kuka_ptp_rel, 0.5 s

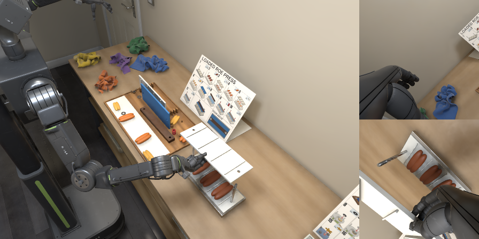R joints 1 37 40 89 65 -63 141, 505 -587 237, 99 4 12, 12 -1 -99, 2, tips 12 29 104, 20 43 105, 5 44 105, -9 36 47, -18 35 43. L joints 136 79 -113 113 83 -64 31, 511 344 453, 20 -2 -98, -98 9 -20, 81, tips 13 10 103, 18 -89 104, 3 -90 105, -11 -90 102, -24 -88 86. Torso joints 860. Base. Camera 72 -1055 1082, 39 58 -71, 83 -55 0

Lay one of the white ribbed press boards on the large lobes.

R: PTP_REL {A1 -0.05, A2 -0.90, A3 -0.02, A4 -1.54, A5 0.38, A6 0.98, A7 -2.19}
R: GRIP(0.0)
L: PTP_REL {A1 0.03, A2 0.03, A3 0.02, A4 0.07, A5 -0.02, A6 -0.04, A7 0.03}
